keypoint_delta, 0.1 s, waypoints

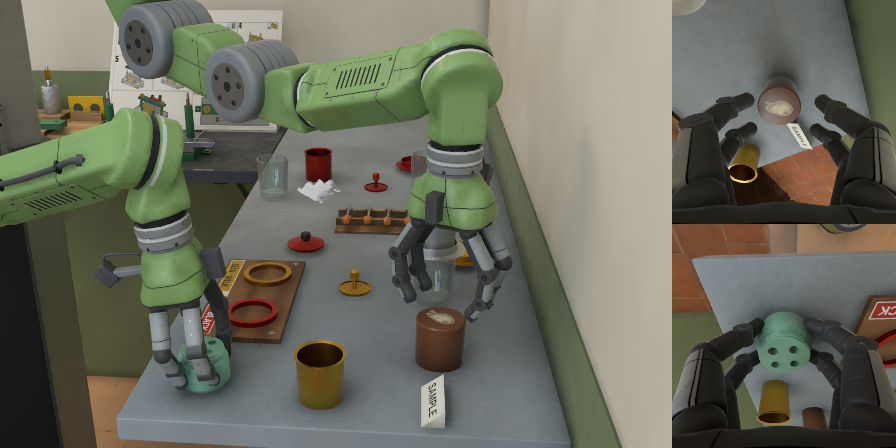R -156 480 774, 18 98 -2, 10 0 100, 38, tips 19 -27 146, 18 28 146, -18 28 146, -18 -28 146. L 125 417 815, 0 100 0, 81 0 -58, 63, tips 18 40 147, 18 -39 147, -18 -39 147, -18 39 147. Base. Camera 504, 0 37 93, 100 1 0

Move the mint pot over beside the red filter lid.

R501500500500499514497500485t499518494i500474491m500474491r500526491 L502526499505500496497501501t500500500i500500500m500500500r500500500 B500500500
